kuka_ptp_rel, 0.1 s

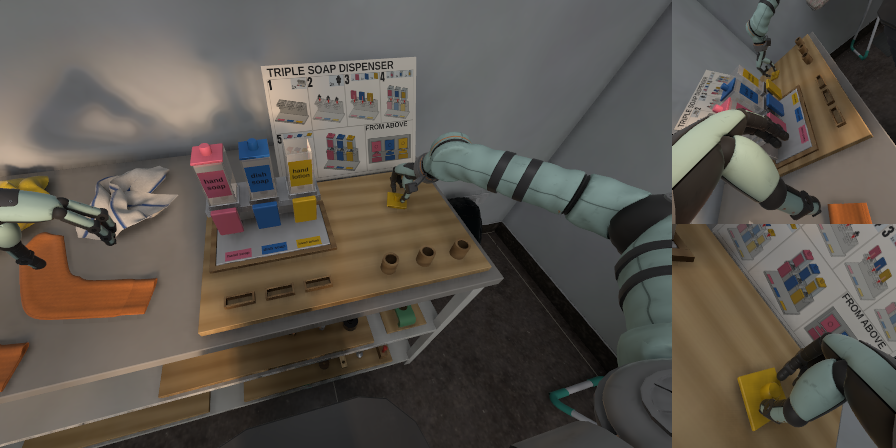R joints 57 69 -56 92 76 -57 48, 586 -313 891, 0 0 -100, 99 17 0, 16, tips 13 20 104, 13 59 106, 5 36 63. L joints 49 89 -27 116 139 -79 -9, 420 263 1060, 0 0 -100, -34 94 0, 67, tips 12 1 104, 20 -79 105, 6 -79 106. Torso joints 245. Base. Head -14 43. Camera 137 -20 1366, 62 -18 -77, -24 -97 3

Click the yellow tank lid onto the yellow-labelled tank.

R: PTP_REL {A1 -0.11, A2 -0.22, A3 -0.06, A4 -0.13, A5 -0.29, A6 0.14, A7 0.06}
R: GRIP(8.0)
L: GRIP(66.7)
